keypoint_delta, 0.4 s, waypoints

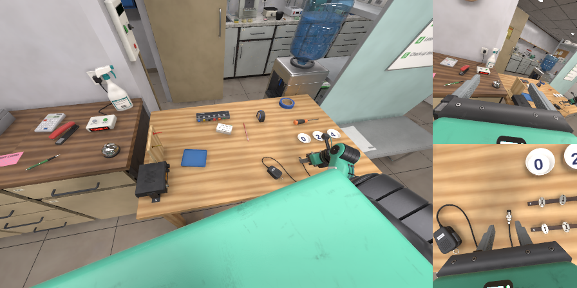R 481 668 400, -11 91 41, 97 0 24, 46. L -682 309 9, 22 7 97, 96 -21 -21, 110. Base. Head -20 53. Camera 1531, 0 80 60, 100 0 0

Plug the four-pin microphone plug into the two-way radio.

R509501501509500505498500499 L500500500500500500500500500 B500500500
